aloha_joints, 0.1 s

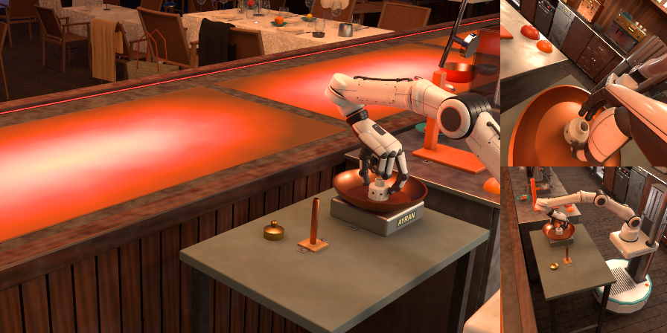R joints 13 51 49 -77 153 94, 624 -202 930, 0 0 -100, -99 -12 0, 60, tips 20 25 176, 34 107 178, 9 107 178, -14 58 91, -31 56 80. Torso joints 440. Base. Camera -265 1470 1673, 59 -72 -36, -76 -65 3
[0.234, 0.884, 0.857, -1.346, 2.663, 1.639, 0.44, 0.020, 0.025, 0.176, 0.034, 0.107, 0.178, 0.009, 0.107, 0.178, -0.014, 0.058, 0.091, -0.031, 0.056, 0.080, 0.440, 0.000, 0.000, 0.000]

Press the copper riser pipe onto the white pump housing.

[0.189, 0.796, 0.930, -1.382, 2.580, 1.518, 0.44, 0.021, 0.026, 0.176, 0.033, 0.107, 0.178, 0.009, 0.106, 0.177, -0.014, 0.057, 0.093, -0.030, 0.056, 0.082, 0.440, 0.000, 0.000, 0.000]
